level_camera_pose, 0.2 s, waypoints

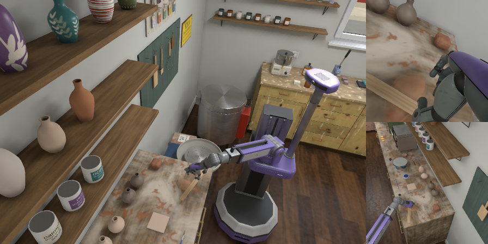R 135 1351 1069, -12 98 -18, -86 -1 50, 23, tips 17 19 106, 17 78 105, 7 37 87, -9 32 78, -18 32 70. Camera 2318, 3 63 78, 100 -6 0
R534838517488598482414499550023t500500500i500500500m500500500r500500500l500500500

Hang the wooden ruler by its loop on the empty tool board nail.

R536847516490598483414500551024r500500499l501501500
